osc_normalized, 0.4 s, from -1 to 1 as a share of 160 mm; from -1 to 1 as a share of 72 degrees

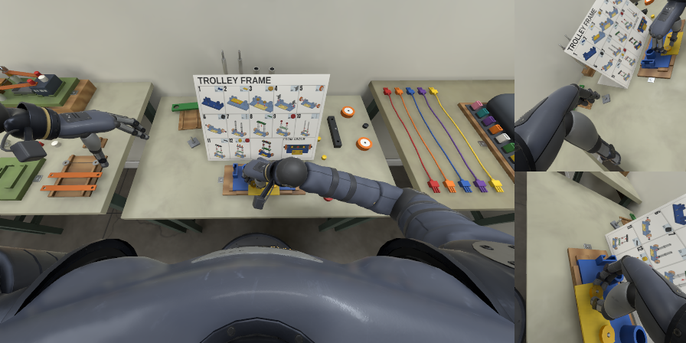R 356 9 44, 0 0 -100, 64 77 0, 17, tips 15 31 123, 24 64 125, 7 63 124, -10 43 56, -22 42 51. L 380 350 223, 0 0 -100, -77 64 0, 96, tips 15 12 123, 21 -106 124, 4 -106 125, -13 -107 122, -28 -104 102. Base. Head 0 63. Camera 113 0 613, 45 0 -89, 0 -100 0

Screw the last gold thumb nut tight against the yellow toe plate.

[0.000, 0.000, 0.000, 0.000, 0.000, 0.000, 0.50, -0.035, -0.201, 0.078, 0.015, 0.121, 0.036, 0.006, 0.098, 0.033, 0.000, 0.000, 0.000, 0.000, 0.000, 0.000, 0.000, 0.000, 0.000, 0.000, 0.000, 0.000, -1.00, 0.000, 0.000, 0.000, 0.000, 0.000, 0.000, 0.000, 0.000, 0.000, 0.000, 0.000, 0.000, 0.000, 0.000, 0.000, 0.000, 0.000, 0.000, 0.000, 0.000]
